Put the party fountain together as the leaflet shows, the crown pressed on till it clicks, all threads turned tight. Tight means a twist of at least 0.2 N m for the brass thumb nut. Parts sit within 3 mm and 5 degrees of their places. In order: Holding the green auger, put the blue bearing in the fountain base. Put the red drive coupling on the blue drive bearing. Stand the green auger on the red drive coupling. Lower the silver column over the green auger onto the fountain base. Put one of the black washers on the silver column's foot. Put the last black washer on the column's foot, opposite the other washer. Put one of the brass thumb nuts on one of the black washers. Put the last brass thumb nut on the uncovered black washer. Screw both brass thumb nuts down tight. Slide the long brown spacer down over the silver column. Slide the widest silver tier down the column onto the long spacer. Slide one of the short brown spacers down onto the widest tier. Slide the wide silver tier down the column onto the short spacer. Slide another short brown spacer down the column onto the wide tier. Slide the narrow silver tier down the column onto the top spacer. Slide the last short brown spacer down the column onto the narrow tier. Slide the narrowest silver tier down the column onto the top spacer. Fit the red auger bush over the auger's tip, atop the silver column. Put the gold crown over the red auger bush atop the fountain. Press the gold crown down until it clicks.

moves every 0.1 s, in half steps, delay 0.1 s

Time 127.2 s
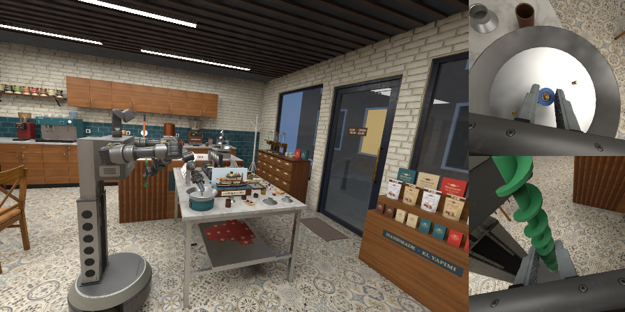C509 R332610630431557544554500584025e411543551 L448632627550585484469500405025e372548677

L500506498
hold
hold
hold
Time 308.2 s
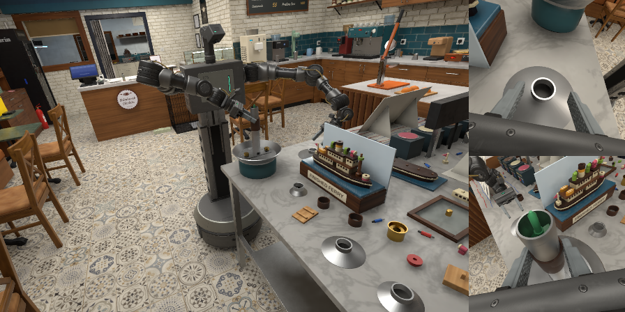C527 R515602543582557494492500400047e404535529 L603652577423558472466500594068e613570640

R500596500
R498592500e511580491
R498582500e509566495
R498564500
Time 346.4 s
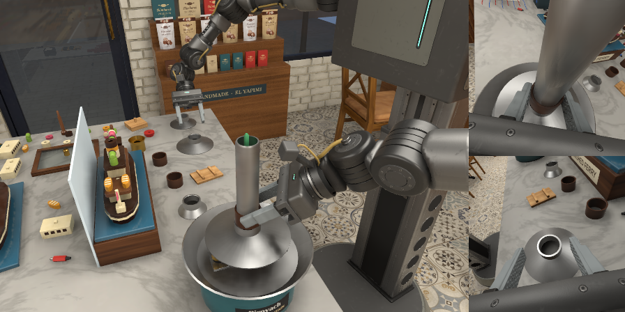C531 R460634527519557420403500476069e500544577 L501603371420558516519500598047e600544315

hold
hold
R503512487 L500504500500502498519
R506526474
R508538465
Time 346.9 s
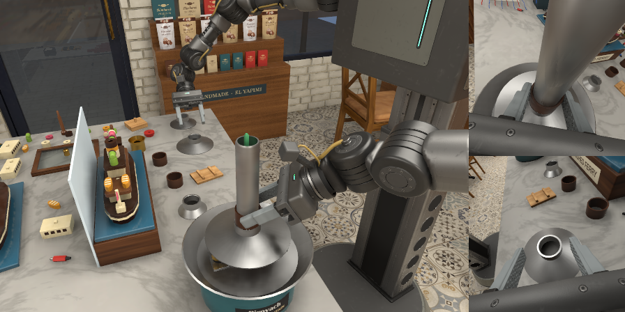C531 R461636526519557420403500476069e499544577 L501603371420558516520500598055e600544315

R506542468 L504496499
R505540478 L523486494
R503532487 L543474491
R503518495 L553468489
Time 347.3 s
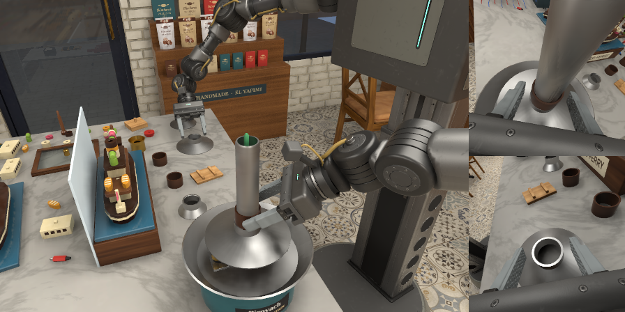C531 R462644520520557420403500476069e498550573 L504602370420558516520500598066e602544314

L551470492
L533482494
hold
hold
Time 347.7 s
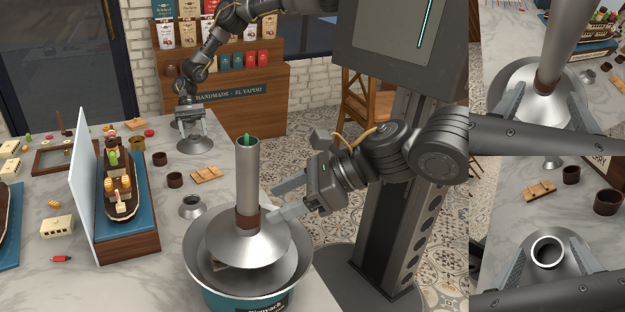C531 R462645520519557420403500476069e498552572 L512597369420558516520500598066e610540311

R498502500500500500475
hold
hold
hold
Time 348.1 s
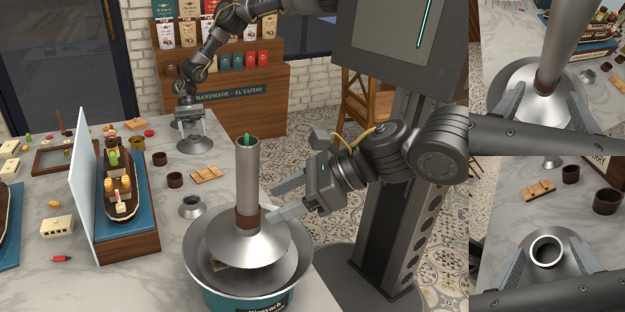C531 R462646520519557420403500476069e498552572 L512597369420558516520500598066e610540311

hold
hold
hold
hold
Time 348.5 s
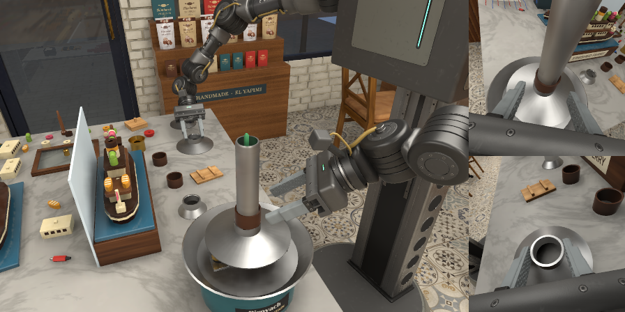C531 R462646520519557420403500476049e498552572 L512597369420558516520500598066e610540311

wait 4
R502500500
hold
hold
hold
R500482500 L513504493
R501462496 L527510485
R505440480 L549518474
R514426457 L569524462
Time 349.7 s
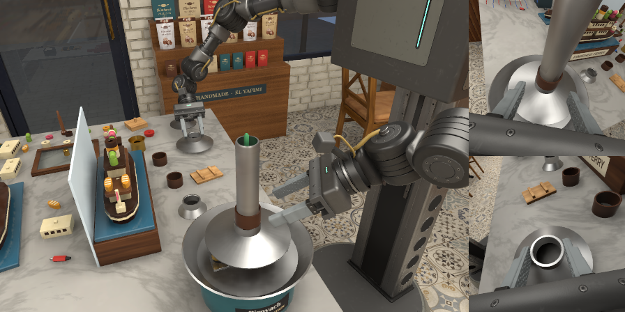C531 R462643520519557420403500477049e498549573 L514598367420558516520500598066e613541310

R520420429500500500500 L585530452e602502489
R525420407 L594534448
R528422396 L598536445
R528422396 L598538445
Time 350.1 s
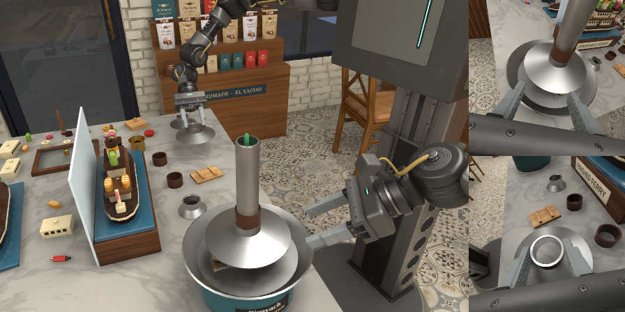C531 R465628507519558421403500477049e499538578 L530604359420558516520500598066e633542308

R528422396 L587532452
R528422396 L574528459
R528422396 L553520471
R528422396e472478472 L534514479
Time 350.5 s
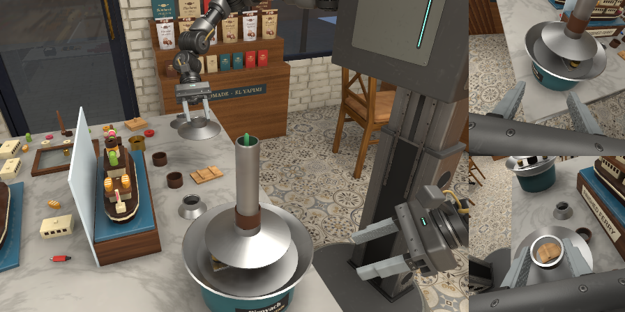C531 R471612485519558421403500477049e498533577 L548610349420558516520500598066e653540310

R526424397e471476464 L516506490
R526424397e467476457
R528424396e465472449
R528424396
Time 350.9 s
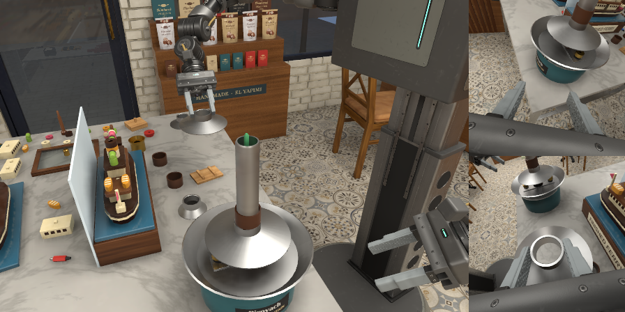C531 R477596464519558421403500477049e492529570 L552612346420558516520500598066e658539311

R528424396
R528424396
R529424398
R531424398
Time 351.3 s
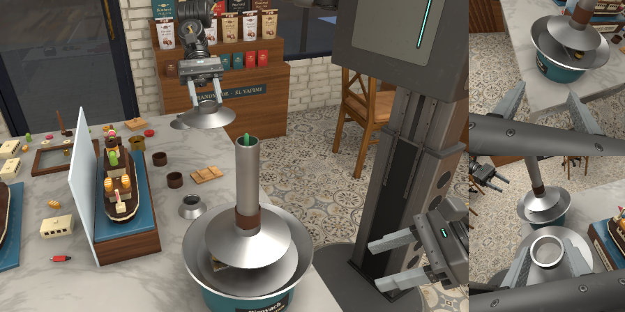C531 R482581443519558421403500477049e485523557 L552612346420558516520500598066e657539311

R530424396e472456412
R530426394e478450400
R527428392e483452399
R529430392e490452400
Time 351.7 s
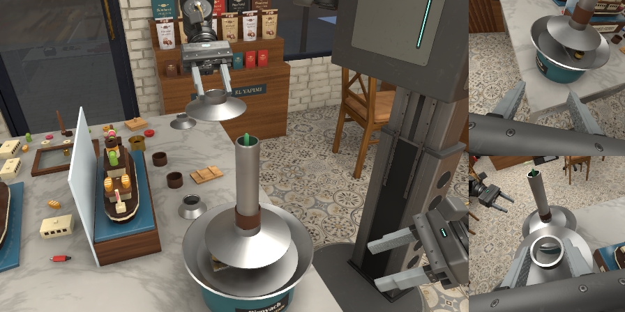C531 R488566421519558421403500477049e479514539 L552612346420558516520500598066e657539311

R529434392
R531438390
R534452385
R535466380
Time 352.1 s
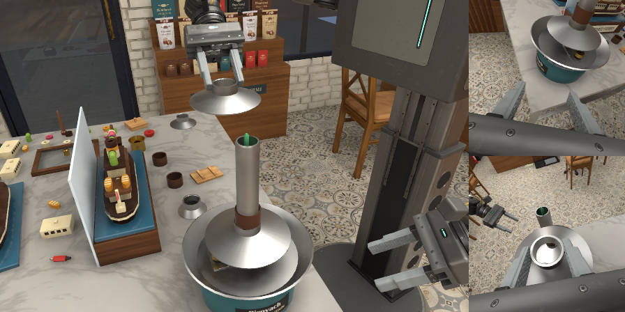C531 R494553399519558421403500476049e478505517 L552612346420558516520500598066e657539311

R532488385
R527502399e521498400
R519510427
R511510454
